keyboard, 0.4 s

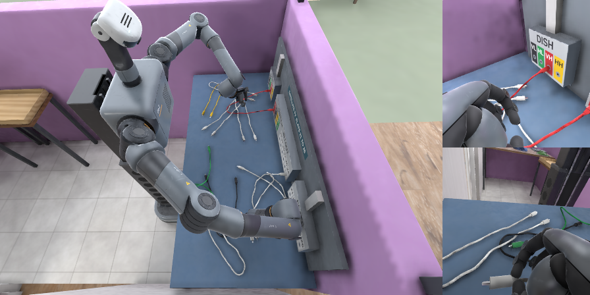R 88 912 151, -11 91 -40, -88 10 46, 0, tips 15 37 107, 24 53 109, 6 44 65, -13 41 57. L 101 847 832, 39 91 -13, -11 -9 -99, 6, tips 18 -31 107, 25 -62 109, 6 -44 75, -13 -40 67. Base. Camera 984, -3 85 53, 100 4 0

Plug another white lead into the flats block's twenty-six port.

R> d30 r18 s19 q30 l2 thumb 0 -1 0 middle 0 1 -1 ring 0 1 -1
